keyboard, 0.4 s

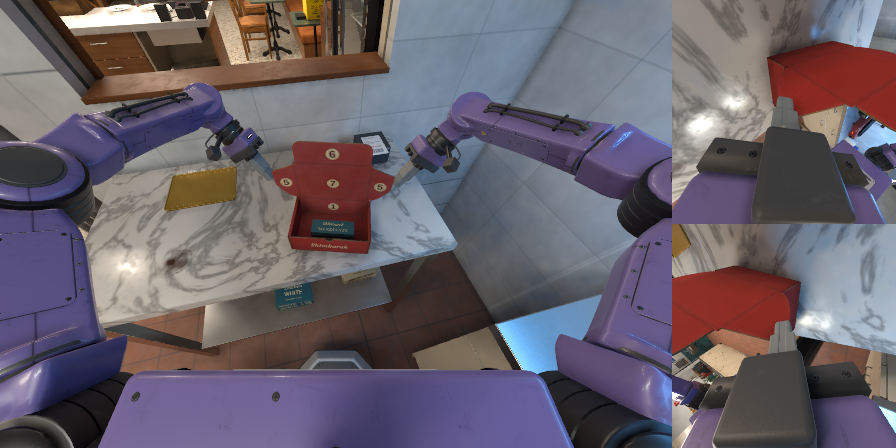R 172 440 453, -56 82 -10, 81 57 15, 0. L -190 440 479, 54 82 -19, 78 -57 -27, 0. Base. Head 0 55. Camera 612, 0 82 57, 100 0 0

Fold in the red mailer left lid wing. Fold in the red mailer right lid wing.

R> a14 f1 s22 L> d12 f1 s24
